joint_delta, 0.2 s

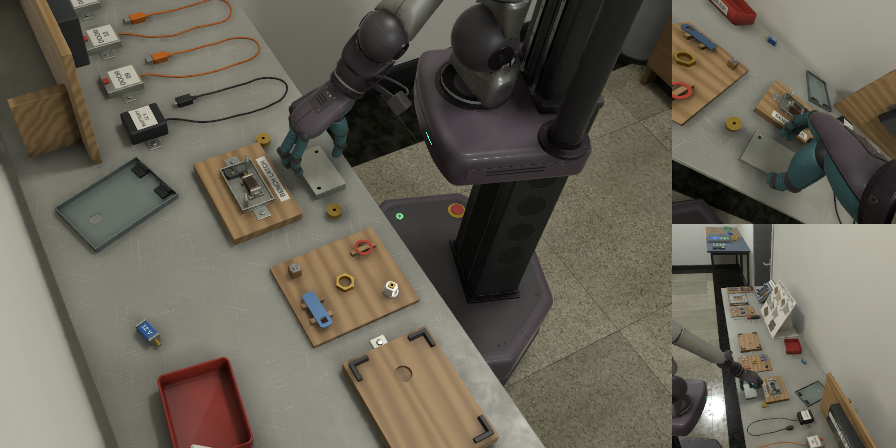R joints -14 -3 11 138 -19 9 24, 369 147 41, 0 0 -100, 95 33 0, 59, tips 15 9 125, 23 83 125, 7 84 125, -10 40 66, -21 39 60. Torso joints 590. Base. Camera 526 983 1013, -14 -58 -80, -99 16 6

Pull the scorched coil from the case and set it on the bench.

R529492520431620574374479t500511500i500488500m500488500l500500500
